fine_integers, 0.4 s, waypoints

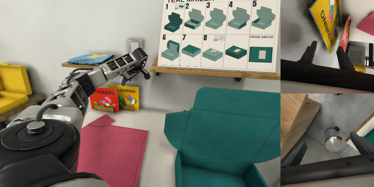R 312 -255 928, 0 0 -100, 0 100 0, 110. L 442 650 1008, 0 61 -79, -95 -25 -19, 51. Base. Head 52 28. Camera 96 72 1281, 54 70 -47, 79 -61 0
31235,-25506,92816,4,31414,3,11000,44242,64970,100824,-20728,15044,5214,5052,0,0,0,9089,4883

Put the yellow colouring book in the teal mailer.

31219,-25504,92824,4,31414,3,11000,44997,65908,98795,-24053,12014,4422,5052,-1,1,-3,9075,4886
